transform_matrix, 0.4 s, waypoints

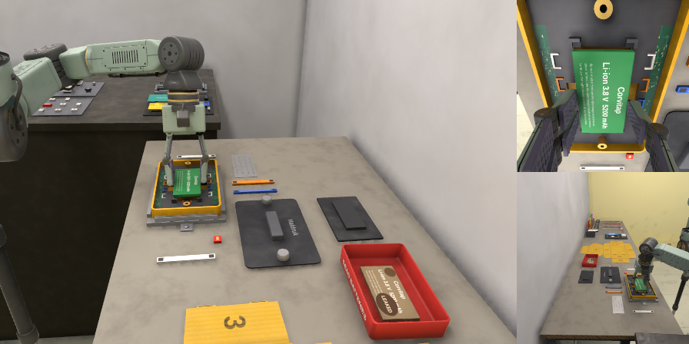R 536 118 52, 0 -26 -97, 100 0 0, 55. Base. Camera 566 -630 459, 14 87 -47, 99 -14 3
matrix: 0.001 1.000 -0.003 0.536 0.965 -0.001 -0.261 0.118 -0.261 -0.003 -0.965 0.052; gripper: 0.055
base: 0.000 0.000 0.000

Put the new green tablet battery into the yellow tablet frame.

matrix: 0.001 1.000 -0.003 0.536 0.965 -0.001 -0.261 0.118 -0.261 -0.003 -0.965 0.046; gripper: 0.045
